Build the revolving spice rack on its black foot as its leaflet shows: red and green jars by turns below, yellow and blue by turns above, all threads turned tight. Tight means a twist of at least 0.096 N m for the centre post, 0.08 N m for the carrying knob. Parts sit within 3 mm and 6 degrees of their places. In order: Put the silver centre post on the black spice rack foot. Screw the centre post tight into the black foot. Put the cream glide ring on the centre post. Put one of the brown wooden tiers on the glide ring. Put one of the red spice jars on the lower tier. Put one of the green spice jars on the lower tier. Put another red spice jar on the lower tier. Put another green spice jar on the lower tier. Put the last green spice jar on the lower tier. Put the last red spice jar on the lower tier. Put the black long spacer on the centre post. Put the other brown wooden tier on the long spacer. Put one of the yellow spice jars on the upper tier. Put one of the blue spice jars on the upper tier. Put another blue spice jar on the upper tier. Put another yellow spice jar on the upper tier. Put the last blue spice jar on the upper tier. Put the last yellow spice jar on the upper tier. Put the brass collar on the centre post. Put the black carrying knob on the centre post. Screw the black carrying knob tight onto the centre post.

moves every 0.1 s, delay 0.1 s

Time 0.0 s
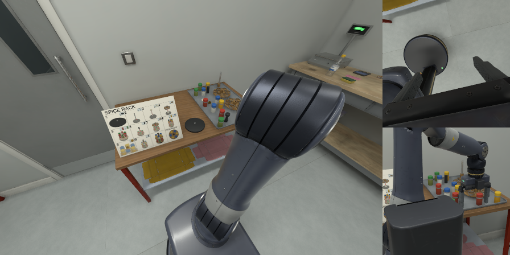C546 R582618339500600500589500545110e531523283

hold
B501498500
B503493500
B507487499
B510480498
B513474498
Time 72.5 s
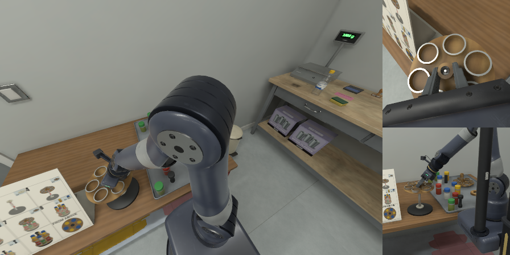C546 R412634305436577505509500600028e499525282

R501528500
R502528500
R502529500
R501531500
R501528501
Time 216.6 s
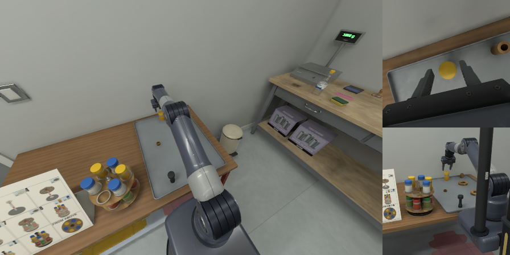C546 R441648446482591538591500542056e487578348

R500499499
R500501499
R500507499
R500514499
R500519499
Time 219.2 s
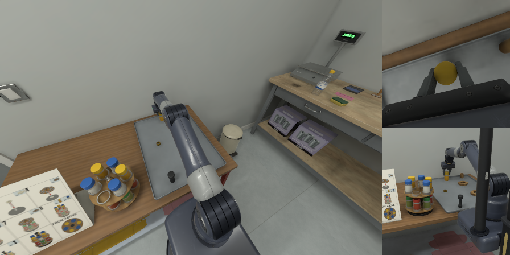C546 R441659446482591538591500542041e486582349

R500486499
R500473497500499500500
R499463491500498500500
R498461484500497500500
R496461475500496500500
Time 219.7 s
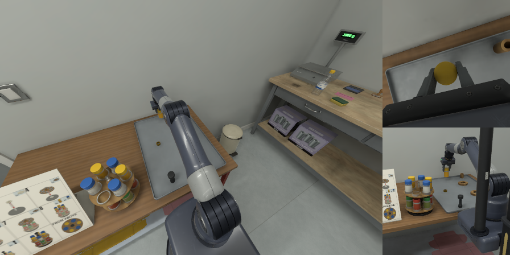C546 R440645442481591538590500544041e487573345

R495466465500494500500
R492470455500492500500
R491474449500491500500
R491478446500490500500
R490481444499490500500
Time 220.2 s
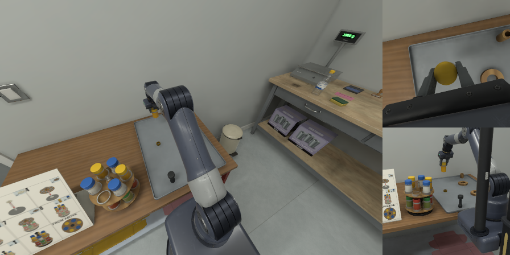C546 R435630418476590536582499557041e490549328

R490482444499490500500
R490482444499490500500
R490482442500490500500
R490482442500489500500
R490482444499490500500
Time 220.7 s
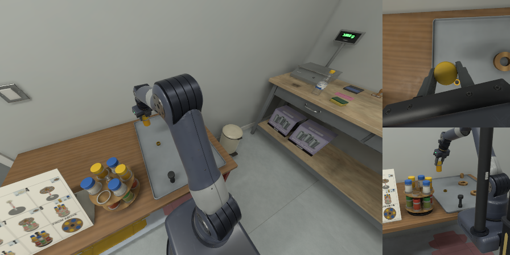C546 R430621388470590531570499572041e495534308

R490482444499490500500
R490483444499490500500
R490482444499489500500
R490482443500489500500
R491482444500490500500
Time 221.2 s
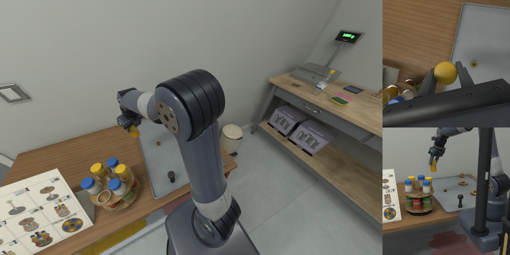C546 R424612357465590524555499584041e503526290

R490482444499490500500
R490482445499490500500
R490482444499490500500
R490482443500490500500
R490482444500490501500
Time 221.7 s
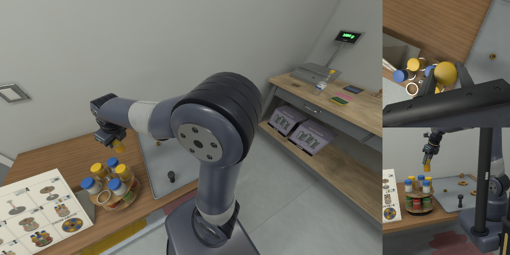C546 R418602327461591517539499592041e512523278

R490483444499489500500
R490487443499489500500
R490494443499490500500
R491506453499491500500
R493518465499493500500
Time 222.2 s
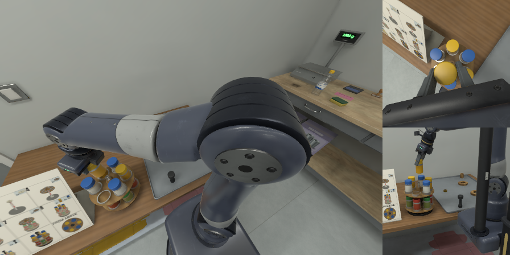C546 R413599298459591509521499598041e517522274

R495526476499496501500
R497529484500497501500
R499531490500498500500
R500532494
R500529497500499500500
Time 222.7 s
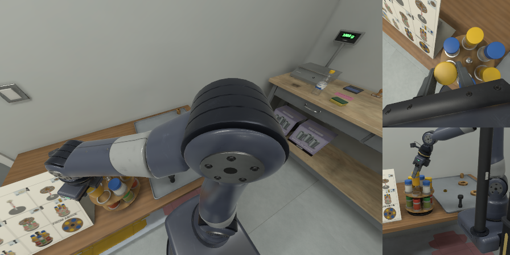C546 R412615289458591507516500599041e511523274

R501524499
R501514500
hold
hold
hold
hold
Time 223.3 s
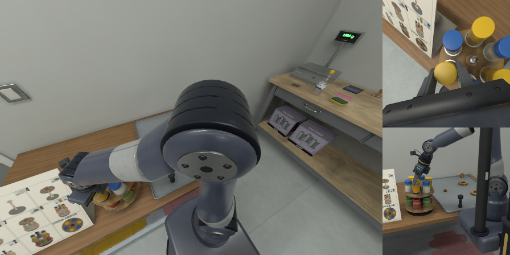C546 R411622288458591507515500599041e507523274

R501499501
R501499502
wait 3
R501500500
R500502501
R500504501
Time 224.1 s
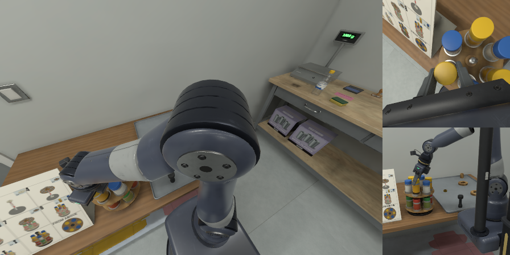C546 R411622289458591507515500599041e506523275

R500505501
R501504500
R501504500
R501504500
R501504500
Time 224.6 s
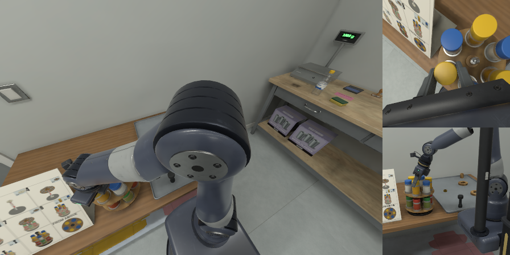C546 R411625289458591507515500599041e505524275

R501504500
R501504501
R501503501
hold
R501500500500500500510
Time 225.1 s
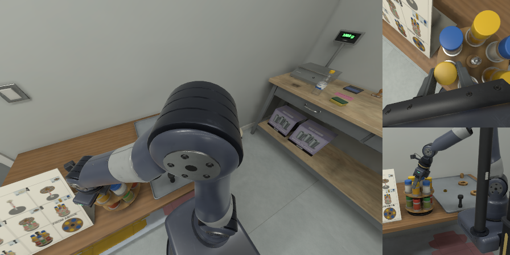C546 R411627289458591507515500599041e503524275

R501500500500500500509
hold
hold
hold
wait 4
R501487501
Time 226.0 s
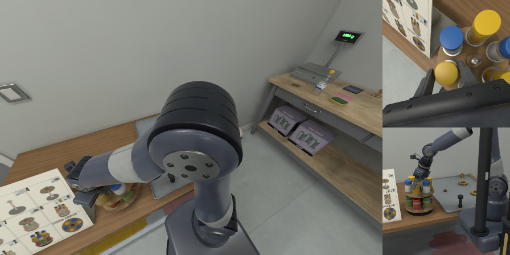C546 R411627289458591507515500599050e503524275

R502474502
R504467509500502499500
R508467518499505498500
R512476532499508496500
R516487543499511495500
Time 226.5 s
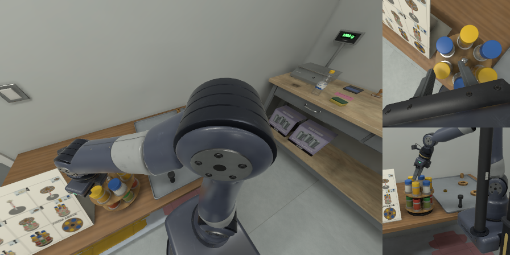C546 R414613297462592508521500598050e511523275

R519497552498513493500
R521504555498513493500
R521508557498514493500
R522509556497514493500
R522510556497514493500
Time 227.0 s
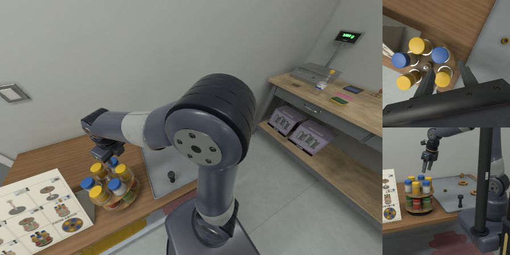C546 R424614325476596511545501590050e507524281

R522510556497514493492
R521509555497514493500
R521509556496514494500
R521510554496514494500
R521512554496514494500
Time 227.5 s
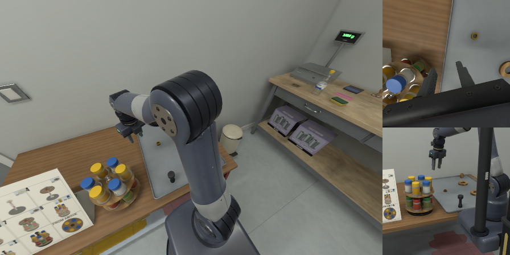C546 R435619355490599508566501575042e498529296

R519519549496513495500
R518528545496512496500
R514532534497509497500
R510533524498506498500
R506531516499504499500
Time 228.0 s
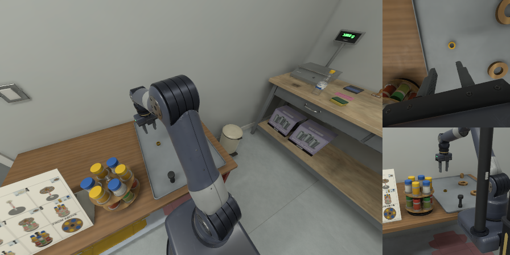C546 R443634376498600501579501561042e491539314

R505532511499503499500
R504532508500502499500
R503532506500502499500
R502532504
R502532503
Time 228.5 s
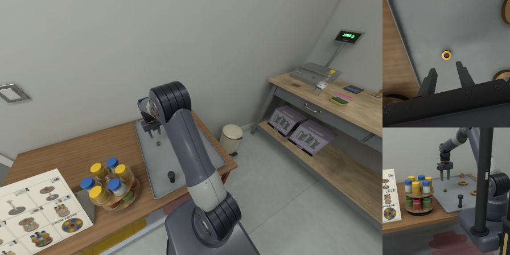C546 R445652381500600500582500558042e486547323

R502529501
R501524500
R501513499
R501504499
hold
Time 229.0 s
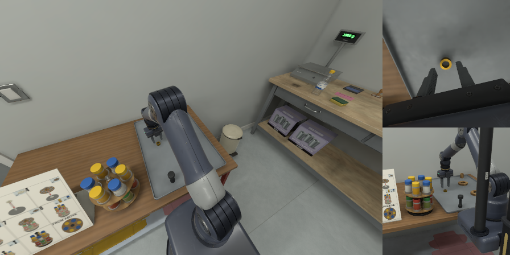C546 R445662382500600500582500558042e484551327

hold
hold
hold
R501499498
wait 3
R500509500
R500519500
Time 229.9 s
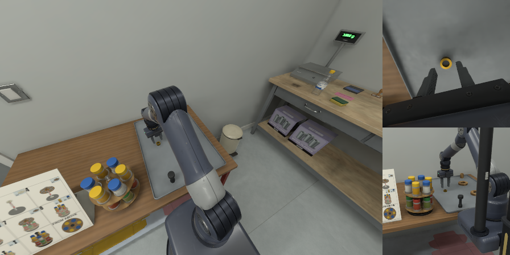C546 R445663381500600500582500558042e483552327

R500521499
R501516499
R501508499
hold
hold
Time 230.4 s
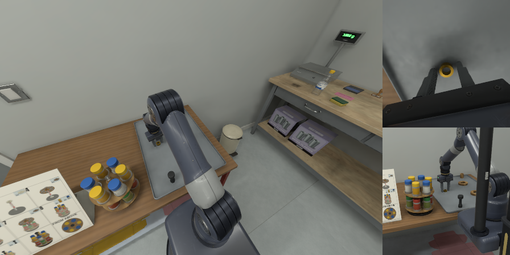C546 R445671381500600500582500558042e482556330

R501499500500501501478
R501499500
R501499500500500500500
hold
hold
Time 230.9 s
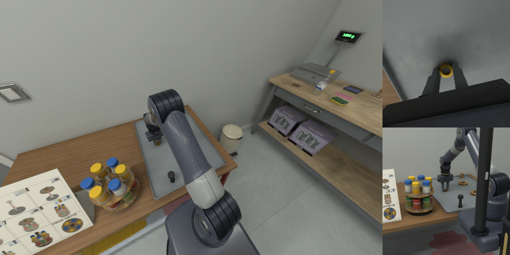C546 R445671381500600500582500557027e482556330

hold
R501486499500500500490
R501473499
R500463496500499500500
R499458494500498500500
R497457491500497500500
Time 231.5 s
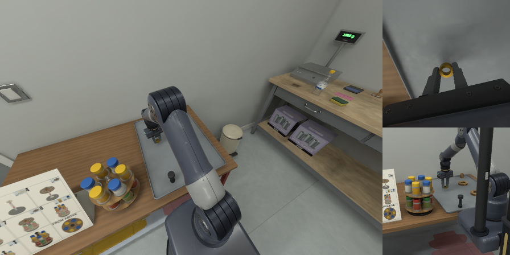C546 R445659380500600500581500558026e485548324

R495457487500496500500
R493458480499494500500
R491460474499491500500
R487461465500488500500
R484467458500486500500
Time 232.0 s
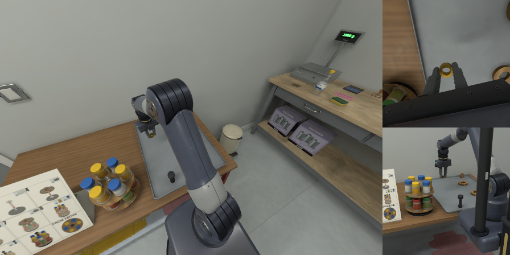C546 R440637370500600500574500568026e489537311

R481472453500484500500
R480475449499482500500
R480478449499482500500
R480478449499483500500
R480478449500483500500
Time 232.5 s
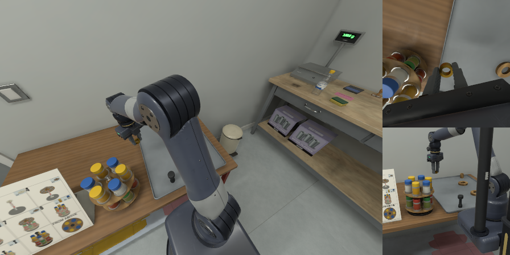C546 R430623344500600500549500587026e492530295

R481479449500482500500
R480480449499482500500
R480482450499483500500
R482491454499484500500
R484501459499486500500
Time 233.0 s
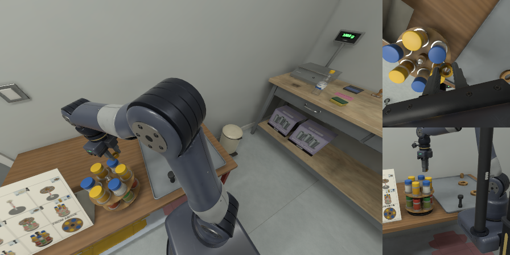C546 R419612317500600500518500598026e492528284

R488513470500490501500
R492523479500493501500
R496526489499496500500
R499523496499498500500
R501513499
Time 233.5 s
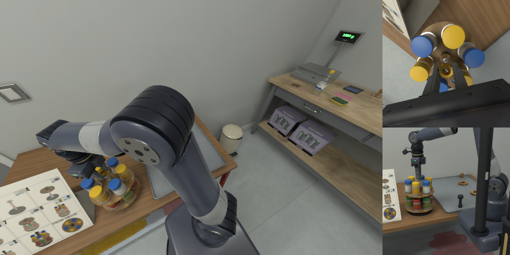C546 R413622304500600500504500600026e488529283

hold
R501500500
hold
hold
hold
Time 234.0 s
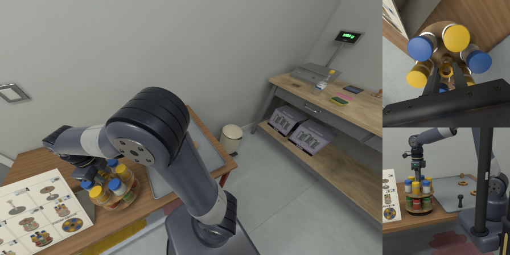C546 R413625304500600499503501600026e487530283

R502500501
R502502501
R501504500
R501505500
R501505500
R501504501
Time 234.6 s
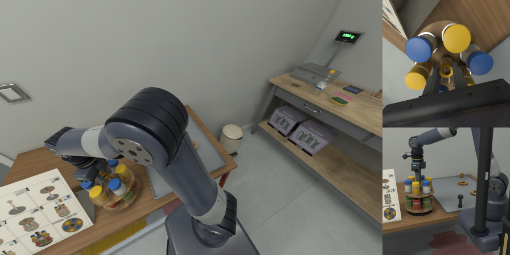C546 R413627304500600499503501600026e486530283

R501504500
R501505500
R501504500
R501503500
R501503500
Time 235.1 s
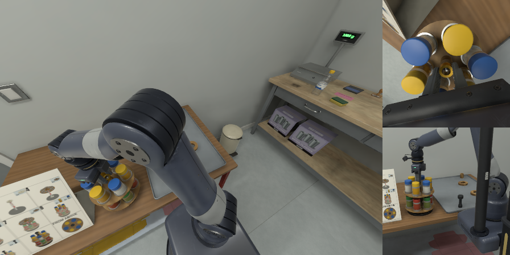C546 R413629304500600499503501600026e485531283

R502503500
R502503500
R501503501
R501504501
R501505500
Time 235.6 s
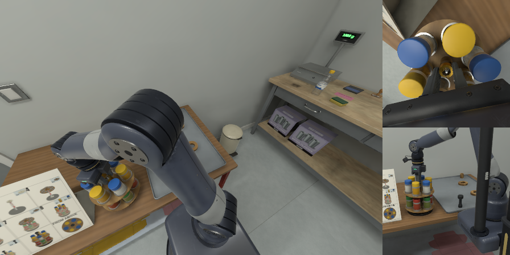C546 R413632304500600499503501600026e484531284

R501504500
R501501500
R501499500500500500510
R501499500500500500508
hold
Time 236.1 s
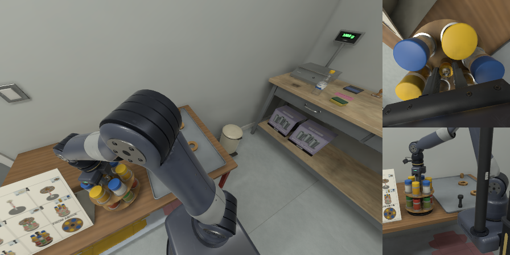C546 R413633304500600499503501600027e484531284

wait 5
R502500501
hold
hold
hold
R502487500
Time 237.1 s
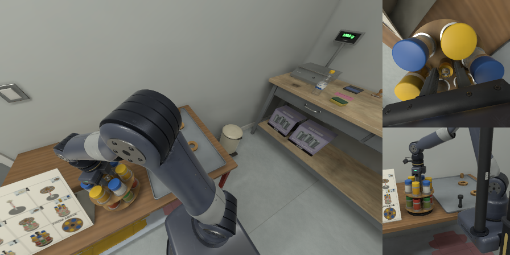C546 R413633304500600499503501600034e484531284

R503474500500499500500
R510465502500495501500
R519466504500490500500
R532472507500483500500
R543481510500477500500
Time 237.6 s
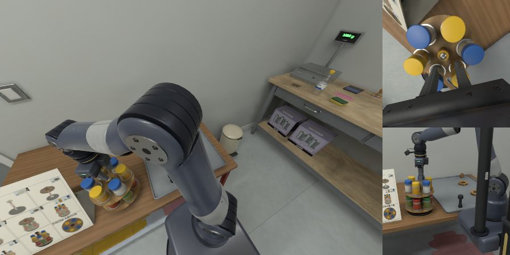C546 R419619306500600500492500600034e492528282

R550492512500473500500
R554500513501470500500
R555505513501470499500
R557507513500470499500
R556511513500470499500
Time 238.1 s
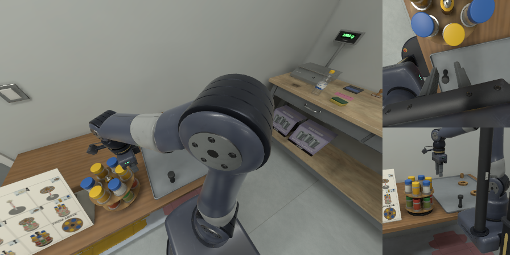C546 R446617312500600500443500583034e512523277

R554516513501470500515
R546521511501475500500
R538525509500479499500
R527528507500485499500
R520530505500489499500
